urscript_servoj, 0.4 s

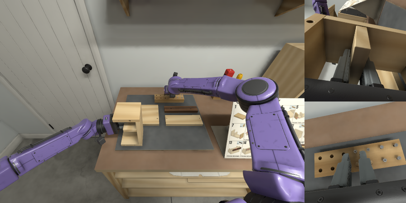R joints 112 34 43 75 -91 -47 -99, 725 -312 83, 62 -17 -77, -26 -97 0, 19. L joints 74 43 86 94 15 -49 -8, 501 -26 150, -5 -100 -1, 0 1 -100, 22. Torso joints 740. Base. Head -15 43. Camera 131 -22 612, 70 -20 -68, -27 -96 0
servoj([1.9473, 0.5996, 0.7587, 1.3146, -1.5868, -0.8183, -1.7295]) # right
rq_move(203) # right
servoj([1.2888, 0.7483, 1.5028, 1.6332, 0.2658, -0.8535, -0.1389]) # left
rq_move(197) # left
set_torso([0.740])
set_base([0.000, 0.000, 0.0000])
set_head([-0.2700, 0.7501])

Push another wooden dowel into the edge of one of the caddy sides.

servoj([1.9471, 0.5987, 0.7586, 1.3145, -1.5871, -0.8186, -1.7286]) # right
servoj([1.4699, 0.8175, 1.4828, 1.6038, 0.2206, -1.1786, -0.0261]) # left
rq_move(255) # left
set_base([0.000, 0.000, 0.0002])
